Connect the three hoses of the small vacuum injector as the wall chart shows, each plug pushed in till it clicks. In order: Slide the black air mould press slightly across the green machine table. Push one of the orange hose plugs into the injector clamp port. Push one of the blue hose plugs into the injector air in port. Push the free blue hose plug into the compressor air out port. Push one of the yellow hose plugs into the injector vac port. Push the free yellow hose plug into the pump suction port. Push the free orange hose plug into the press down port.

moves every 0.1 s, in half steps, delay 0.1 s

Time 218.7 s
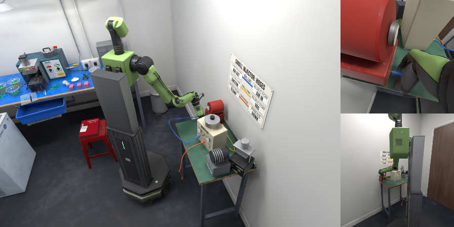C540 R552825613532592523513519403002t515534607i519556608m506545563r490544555e488751575

hold
hold
hold
Rt504518489i503483489m500500501r500499501
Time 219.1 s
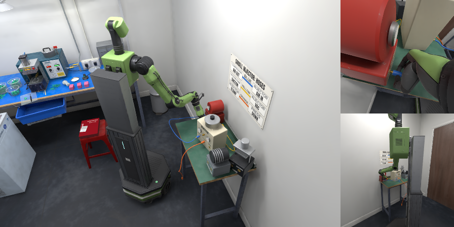C540 R552825613532592523513519403002t515533607i519557609m506545563r490544555e488751575

R502500502500498500500t506526482i505476482
R506498501498494502500t506528481i505475480
R509498502498490502500m500500499
R511496504498494500500
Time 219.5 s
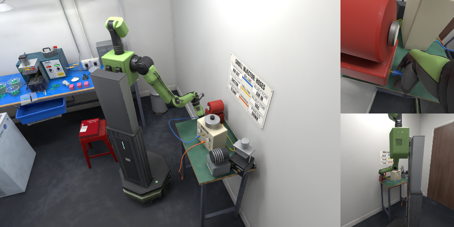C540 R552826612531592522515519403001t514535606i519557608m506545564r490543556e488751575

R511496506498500500500t507526482
R514496509498506500500
R515496511500508500500
R519494510502508498500
